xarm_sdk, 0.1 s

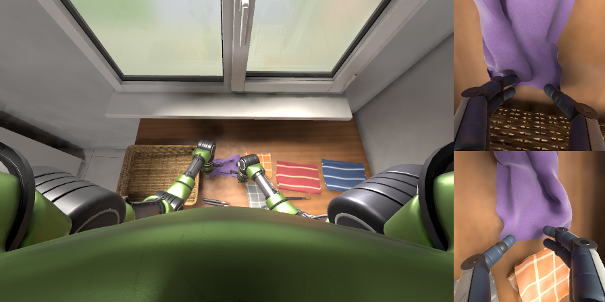R 345 -73 29, 39 13 -91, 92 -6 39, 44, tips 0 -31 146, 12 30 147, -12 30 146. L 354 110 21, 11 5 -99, -99 1 -11, 45, tips 0 33 146, 12 -30 147, -12 -30 147. Base. Head 0 69. Camera 87 0 1016, 36 0 -93, 0 -100 0
right.set_servo_cartesian([345.5, -72.6, 29.2, 156.9, -8.1, 89.8])
right.set_gripper_position(298)
right.move_thumb(0.0, -31.4, 145.6)
right.move_index(11.5, 29.9, 146.8)
right.move_middle(-11.5, 29.8, 146.4)
left.set_servo_cartesian([353.9, 109.6, 20.8, -173.8, 2.9, -90.1])
left.set_gripper_position(306)
left.move_thumb(0.0, 32.6, 145.8)
left.move_index(11.5, -29.7, 146.5)
left.move_middle(-11.5, -29.9, 147.0)
base.move(0.0, 0.0, 0.0)
head.move(0.0, 68.7)

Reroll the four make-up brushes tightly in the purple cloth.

right.set_servo_cartesian([345.3, -72.6, 27.6, 156.8, -8.1, 89.8])
right.set_gripper_position(322)
right.move_thumb(0.0, -35.6, 145.6)
right.move_index(11.5, 29.7, 147.1)
right.move_middle(-11.5, 30.3, 146.4)
left.set_servo_cartesian([354.4, 109.5, 17.8, -176.6, 2.9, -90.0])
left.set_gripper_position(321)
left.move_thumb(0.0, 34.7, 146.4)
left.move_index(11.5, -29.8, 146.5)
left.move_middle(-11.5, -29.5, 146.9)
